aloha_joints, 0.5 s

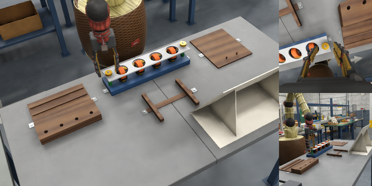R joints 41 6 35 99 0 39 168, 413 -327 118, 0 0 -100, -48 -88 0, 61. Torso joints 255. Camera 1237 -832 992, -53 43 -73, 67 74 -5
[0.710, 0.108, 0.613, 1.730, 0.000, 0.682, 2.930, 0.46, 0.255]

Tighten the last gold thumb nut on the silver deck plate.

[0.709, 0.027, 0.532, 1.729, 0.000, 0.846, 2.930, 0.46, 0.255]
